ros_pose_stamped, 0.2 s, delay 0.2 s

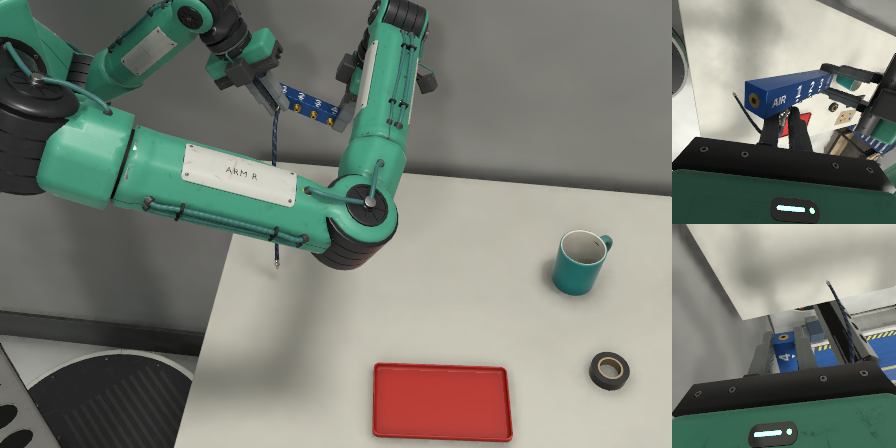R 576 -179 268, -35 23 -91, -69 -72 8, 25. L 484 -129 315, 31 -40 -87, 65 -58 49, 12. Camera -45 -996 1214, 38 52 -77, 79 -61 -1
right_pose: {position: {x: 0.5763, y: -0.1793, z: 0.2680}, orientation: {x: -0.902, y: 0.375, z: 0.210, w: 0.041}}
right_gripper: {position: 0.0246}
left_pose: {position: {x: 0.4835, y: -0.1288, z: 0.3147}, orientation: {x: 0.887, y: 0.382, z: 0.065, w: 0.251}}
left_gripper: {position: 0.0120}

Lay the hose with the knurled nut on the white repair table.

right_pose: {position: {x: 0.5752, y: -0.1773, z: 0.2696}, orientation: {x: -0.901, y: 0.375, z: 0.214, w: 0.043}}
right_gripper: {position: 0.0000}
left_pose: {position: {x: 0.4822, y: -0.1277, z: 0.3122}, orientation: {x: 0.781, y: 0.350, z: 0.170, w: 0.489}}
left_gripper: {position: 0.0000}
